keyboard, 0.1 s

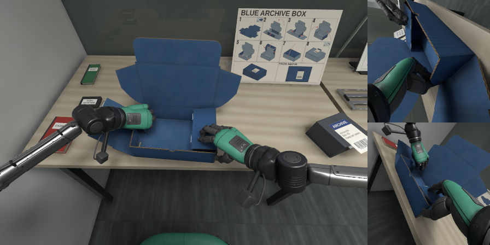R 84 459 253, -26 92 31, -61 -40 68, 62, tips 14 21 125, 21 95 127, 4 101 125, -13 100 121, -28 101 104. L -141 479 386, -9 72 68, -100 -9 -5, 0, tips 15 -37 123, 21 -49 125, 4 -49 123, -12 -48 120, -28 -49 110. Base. Head 0 45. Camera 1291, 0 79 62, 100 0 0

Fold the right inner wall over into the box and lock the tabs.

R> d2 w2 q3 x16 index 0 -2 0 middle 0 -2 0 ring 0 -1 0 little 0 -1 0
